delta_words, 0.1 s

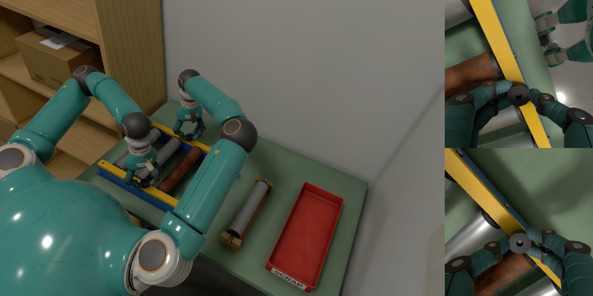R -54 768 802, 0 100 0, 92 0 40, 18, tips 0 -18 144, 12 17 145, -12 16 144. L -175 769 585, -1 100 0, -81 -1 -59, 19, tips 0 20 144, 12 -17 146, -12 -15 145. Base. Camera 861, 6 71 70, 100 -9 0

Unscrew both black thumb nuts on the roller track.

R right 1 ccw 30 close 15t500532483i500477490m500477490 L right 1 ccw 29 close 15t500473487i500522491m500520492 B500500500
